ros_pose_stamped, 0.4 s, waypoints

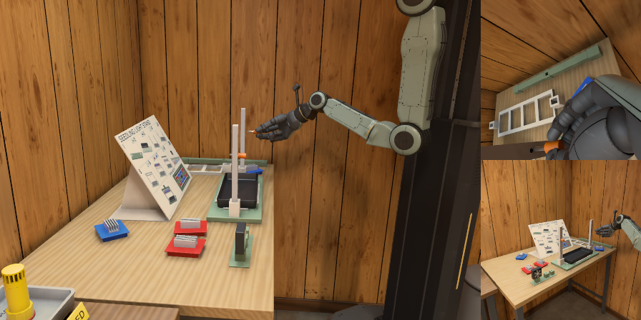R 349 -451 211, 92 -27 -27, -38 -68 -63, 7, tips 19 41 148, 31 67 150, 9 67 150, -14 52 68. Base. Camera 1021 808 489, -41 -87 -27, -91 42 1
pose: {position: {x: 0.3487, y: -0.4512, z: 0.2106}, orientation: {x: -0.701, y: 0.381, z: -0.588, w: 0.130}}
gripper: {position: 0.0071}
thumb: {thumb_x: 0.0195, thumb_y: 0.0408, thumb_z: 0.1484}
index: {index_x: 0.0307, index_y: 0.0674, index_z: 0.1499}
middle: {middle_x: 0.0086, middle_y: 0.0666, middle_z: 0.1501}
ring: {ring_x: -0.0142, ring_y: 0.0517, ring_z: 0.0676}
base: {forward: 0.0000, left: 0.0000, turn_left: 0.000}

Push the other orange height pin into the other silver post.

pose: {position: {x: 0.3540, y: -0.4534, z: 0.2113}, orientation: {x: -0.699, y: 0.381, z: -0.591, w: 0.132}}
gripper: {position: 0.0000}
thumb: {thumb_x: 0.0196, thumb_y: 0.0514, thumb_z: 0.1454}
index: {index_x: 0.0299, index_y: 0.0620, index_z: 0.1481}
middle: {middle_x: 0.0082, middle_y: 0.0611, middle_z: 0.1479}
ring: {ring_x: -0.0143, ring_y: 0.0517, ring_z: 0.0676}
base: {forward: -0.0001, left: 0.0000, turn_left: 0.000}
